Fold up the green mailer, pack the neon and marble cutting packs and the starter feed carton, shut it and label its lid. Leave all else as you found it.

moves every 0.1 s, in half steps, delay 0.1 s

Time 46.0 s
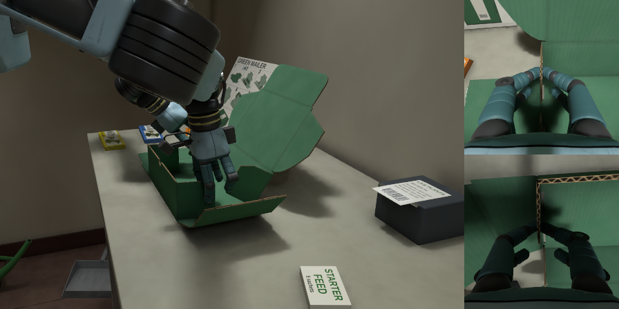C519 R495585437513599505466500594000t519490632i519504626m481526611r481474611e484511360 L483580499563574524536500407000t519505630i519493630m481476631r481524631e423493540

L472512495489496531500
L467514495486496541500e493488507
L465516491483498546500e494490505
L471516493483500546500
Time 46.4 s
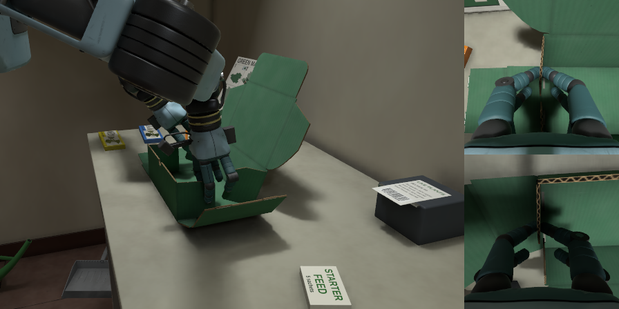C519 R495585437513599505466500594000t519490632i519504626m481526611r481474611e484511360 L478581498551584521538500407000t519505630i519493630m481476631r481524631e422490541

L476516493484500542500
L485512494486500534500
L488510497490498525500
hold
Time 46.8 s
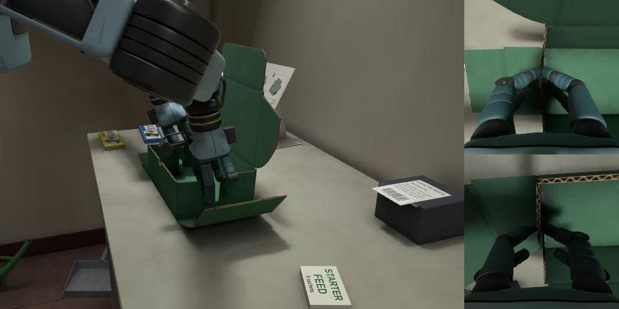C519 R495585437513599505466500594000t519490632i519504626m481526611r481474611e484511360 L474583496531594512538500407000t519505630i519493630m481476631r481524631e422488542

hold
hold
hold
Lm500509500r500492500
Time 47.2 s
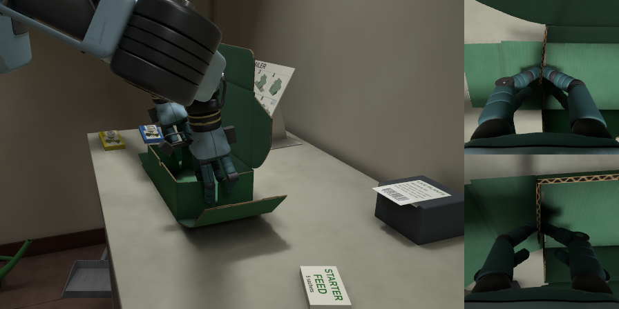C519 R495585437513599505466500594000t519490632i519504626m481526611r481474611e484511360 L473583495525596510539500408000t519505630i519493630m481476631r481524631e422488542

Lm500512499r500489499
Lm500512498r500488498
Lm500512497r500488497
Lm500512497r500488497
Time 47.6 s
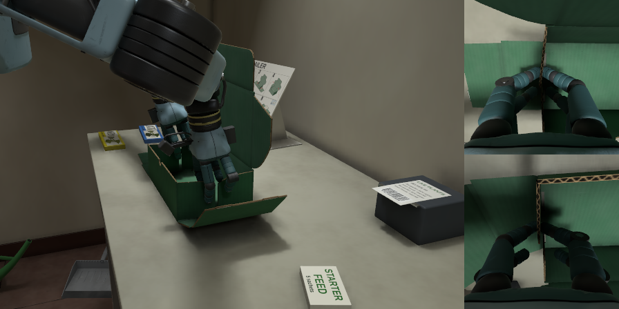C519 R495585437513599505466500594000t519490632i519504626m481526611r481474611e484511360 L473583495525596510539500408000t519505630i519493630m481487630r481513630e422488542

Lm500510497r500490497
Lm500509497r500490497
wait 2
R498500499t500502499i500495497 L501506503
R498496499t500499500i500499500 L501510503m500511496r500490496
Rt500498501i500502501m500501501r500499501 L501512503m500514494r500486493
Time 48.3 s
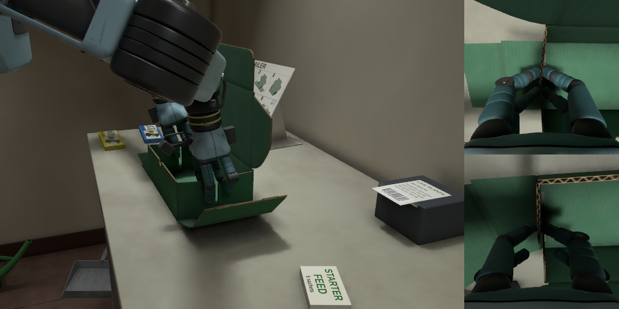C519 R495585437513599505466500594000t519490632i519504626m481526611r481474611e484511360 L473583495525596510539500408000t519505630i519493630m481492629r481507629e422488542

R498492499t500497502i500503502m500503503r500497503 L501514503m500514493r500485492
R500478500500498500500t500498501 L501516503m500515492
R502458501499496502500t500498500i500503501m500504503r500496503 L502516504
R503434499499494504500t500489499i500518504m500514516r500486516 L502516504
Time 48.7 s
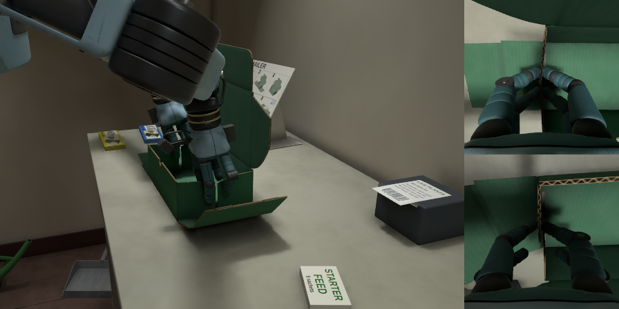C519 R495584436513599505466500594004t519486633i519507628m481529613r481471613e484510360 L473584495525596510539500408000t519505630i519493630m481493629r481507629e422488541

R508416496498494506500t500488498i500519504
R516410477500494510500t500483498i500522502
R527412453504494512500t500484498i500518498
R539430425509496516500t500486499i500515498
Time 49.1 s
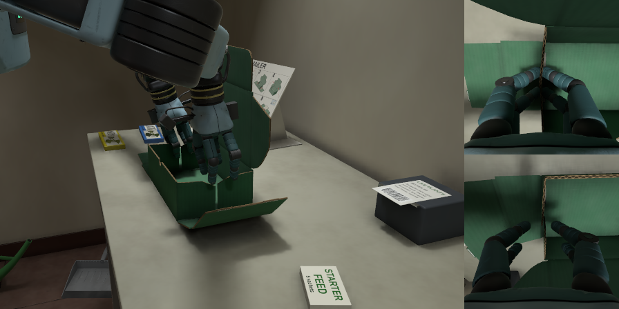C519 R496571435510599505463499593035t519474631i519525632m481542628r481458628e485505357 L473584495525596510539500408000t519505630i519493630m481493629r481507629e422488541

R546450403509498518500t500490499i500511498
R551478390511500520500t500494499i500507499e459468404
R551500385511500520500i500505499
R551520385510500517500
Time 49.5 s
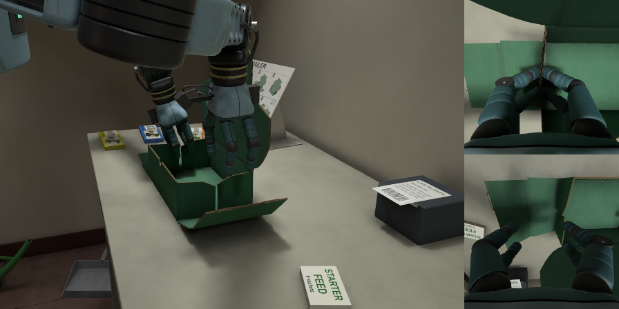C519 R502562421500599510461490592065t519459630i519540630m481543629r481457629e481500342 L473584495525596510539500408000t519505630i519493630m481493629r481507629e422488541

R550534387509500516500
R545540391509500516500
R541540400507500514500
R533532419505500511500
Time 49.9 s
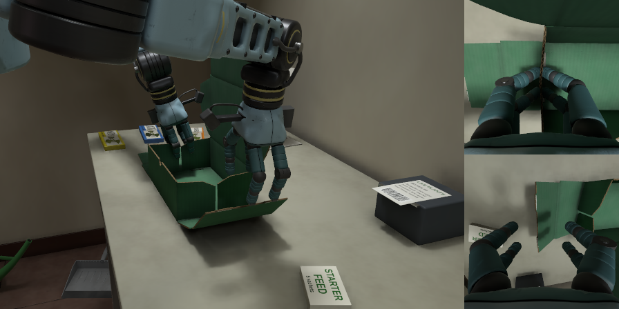C519 R511566402490598517463481591069t519458630i519543629m481543629r481457629e474498331 L473584495525596510539500408000t519505630i519493630m481493629r481507629e422488541

R526524440504500508500 L501516506
R515514467
R506506485
hold
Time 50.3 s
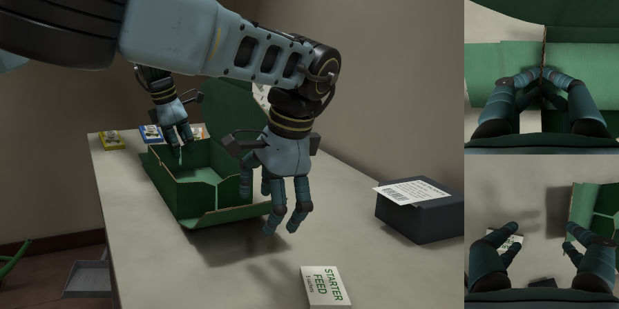C519 R516571390484597520464475590069t519458630i519543629m481543629r481457629e471498328 L473584495525596511539500408000t519505630i519493630m481493629r481507629e422488541

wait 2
R501500503
R501502503
R499520504
R497542508
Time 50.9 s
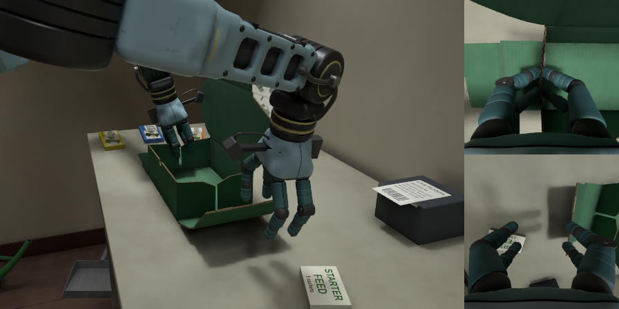C519 R516571389484597520464476590069t519458630i519543629m481543629r481457629e471498328 L473584495526596511539500408000t519505630i519493630m481493629r481507629e422488541

R494566513
R491576520
R483548539
R475504558e515506520
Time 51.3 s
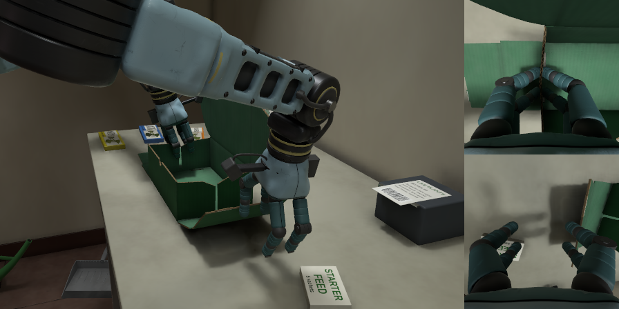C519 R515580391484597520464475590069t519458630i519543629m481543629r481457629e472501331 L473584495525596511539500408000t519505630i519493630m481493629r481507629e422488541

R471468572e516492516
R469454578m500501500
R468450580
R467452581
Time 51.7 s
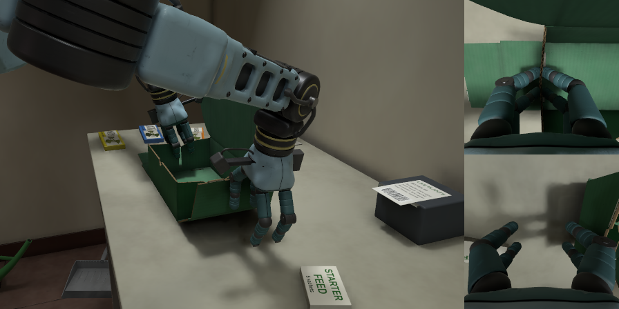C519 R511579401485597520464476590069t519458630i519543629m481543629r481457629e474502334 L473584495525596511539500408000t519505630i519493630m481493629r481507629e422488541

R465458583
R466468586
R464478589
R463490591m500501501
